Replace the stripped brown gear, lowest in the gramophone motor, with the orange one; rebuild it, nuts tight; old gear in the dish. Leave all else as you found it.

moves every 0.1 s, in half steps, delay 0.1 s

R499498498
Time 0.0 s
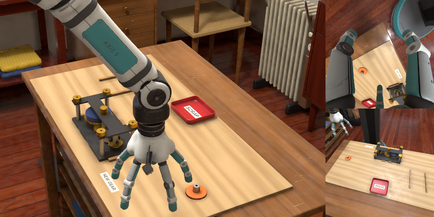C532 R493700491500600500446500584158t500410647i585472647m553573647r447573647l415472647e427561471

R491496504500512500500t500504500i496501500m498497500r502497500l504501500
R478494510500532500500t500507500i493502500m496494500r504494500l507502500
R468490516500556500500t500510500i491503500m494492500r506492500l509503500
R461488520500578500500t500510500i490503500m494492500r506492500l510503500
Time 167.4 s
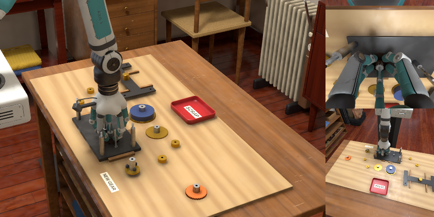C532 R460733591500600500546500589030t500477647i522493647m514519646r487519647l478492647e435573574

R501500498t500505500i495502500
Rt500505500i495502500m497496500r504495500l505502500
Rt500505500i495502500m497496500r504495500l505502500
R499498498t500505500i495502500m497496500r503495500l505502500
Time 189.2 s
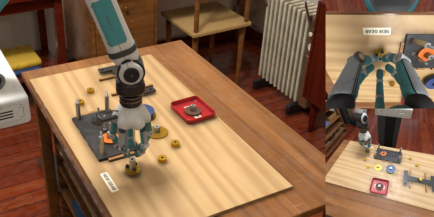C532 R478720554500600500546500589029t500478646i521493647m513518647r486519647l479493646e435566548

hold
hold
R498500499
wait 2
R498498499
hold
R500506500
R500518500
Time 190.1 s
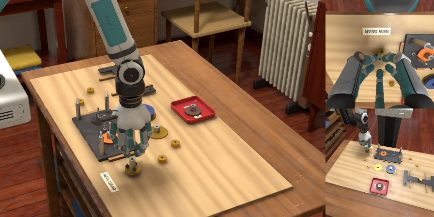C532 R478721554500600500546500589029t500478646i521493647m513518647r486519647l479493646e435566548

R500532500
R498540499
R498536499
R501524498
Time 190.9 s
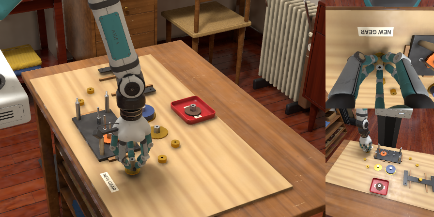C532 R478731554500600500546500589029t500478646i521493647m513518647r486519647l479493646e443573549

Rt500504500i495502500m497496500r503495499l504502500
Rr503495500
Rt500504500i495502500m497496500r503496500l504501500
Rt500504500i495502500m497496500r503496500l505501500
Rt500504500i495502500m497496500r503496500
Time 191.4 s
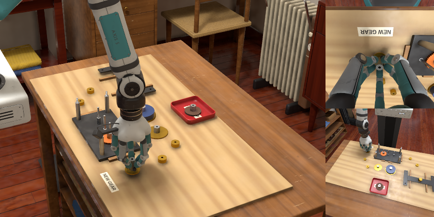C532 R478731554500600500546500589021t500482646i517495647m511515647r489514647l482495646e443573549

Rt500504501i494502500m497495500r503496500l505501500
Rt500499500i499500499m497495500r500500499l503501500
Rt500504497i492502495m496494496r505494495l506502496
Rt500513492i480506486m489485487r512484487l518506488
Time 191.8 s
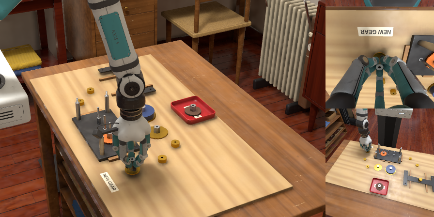C532 R478731554500600500546500589015t500484647i514495648m508512648r491512648l485495648e443572549

Rt500521487i470510478m483477478r518476480l528509479
Rt500522485i469511475m482475476r519474477l530510476
Rt500521486i470511477m483476478r518475478
Ri471511477m484476478r517474478
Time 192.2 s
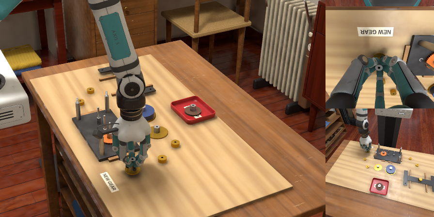C532 R479731554500600500546500589011t500486646i512495646m506510646r492511646l486495646e444573549

Rr515473478
Rr514473478l531509476
hold
hold
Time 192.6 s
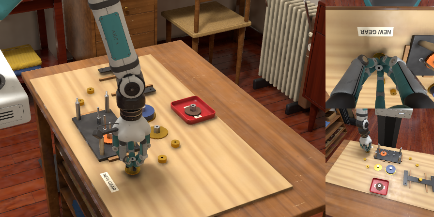C532 R478731554500600500546500589010t500486645i511495646m506510646r494512646l486495646e444573549

R499488498
R498474499i472512477m485475478r513472478
R493454510
R487436523
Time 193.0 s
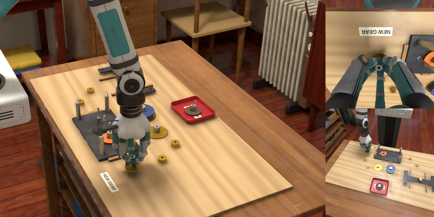C532 R478727554500600500546500589010t500486645i512495646m506510646r494511646l486495646e442571549

R475428545
R465432563
R460440576i472512478r512472478
R457450579
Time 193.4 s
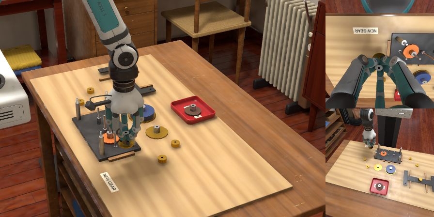C532 R474715563501600499546500589010t500486645i512496646m506510646r494511646l486495646e428561552

R458466573
R466480561
R479498538
R489510518m486475478r511471478
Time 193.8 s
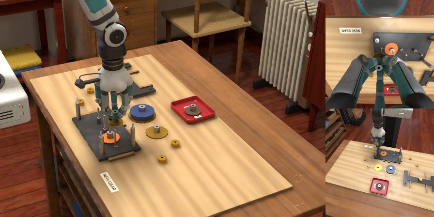C532 R465707580501600499546501589010t500486645i512496646m506510646r493511646l486495646e418557557

R496510505
hold
hold
Ri473512478m487475479l531511475
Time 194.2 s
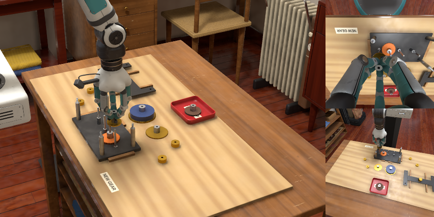C532 R464709582500600499546500589010t500486645i511496646m506510645r492511646l486495646e419558559

hold
hold
R499506496
R500514494
R502516494
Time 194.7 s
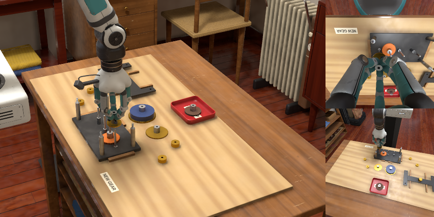C532 R464710582500600500546500589010t500486645i512496646m506510645r492511646l486495646e419558559

R501514496
R499512498t499521486i473511479m488474479r511471478l531512474
R499508498
R499504498
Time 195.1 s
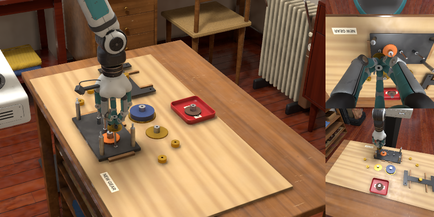C532 R464713581500600500546500589010t500486645i512496646m506510645r492511646l486495646e422560560

hold
hold
hold
R499510498t499521486m489474480r510470478l531512474
R498524499
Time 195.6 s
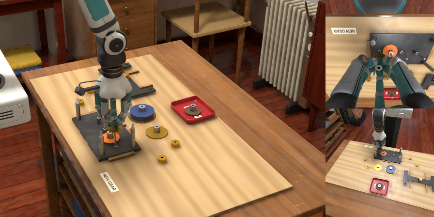C532 R464714581500600500546500589010t500486645i512496646m506510645r492511646l486495646e423560561

R498534499
R498536499
R498536499
R497536497
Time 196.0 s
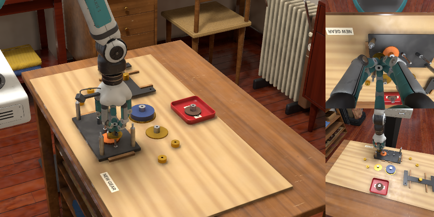C532 R464720582500600500546500589010t500486645i511496646m506510645r492511646l486495646e429564564

R499528498
R499518498t499516490i479509486m492480486r511478484l525510482
R499508498t500506497i493503496m497493496r503491496l509504495
Rt500499500i500500499m500501500r499500500l500499500
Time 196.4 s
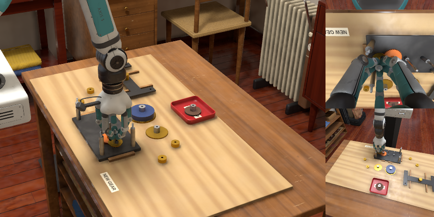C532 R464727582500600500546500589010t500486645i512496646m506510646r492511646l486495646e433568566

Ri500500499r499500500
R499500498t500499499i500500499m500500499r499500499l500500499
Ri500500499m501500499r499500499l500500499
Rt500497499i502499499m502501499r498501499l498500499
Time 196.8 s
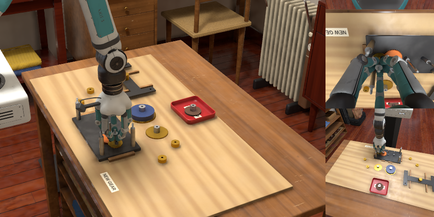C532 R464727582500600500546500589015t500484646i513496646m507512646r491513647l484494647e434569566

Rt500494501i508498500m506505500r496505500l495499500
Rt500494501m506506501r495505500l494499500
Rt500497501i506498501m504505501r497504500l496499500
Ri502499501
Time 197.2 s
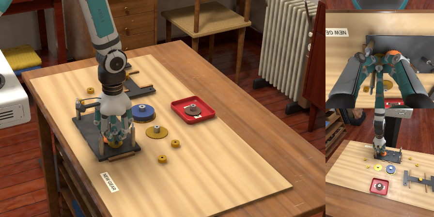C532 R464728582500600500546500589022t500480646i517494645m510514645r489515646l481494646e434569566

hold
Rm501500500
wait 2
R499482498
R499466498
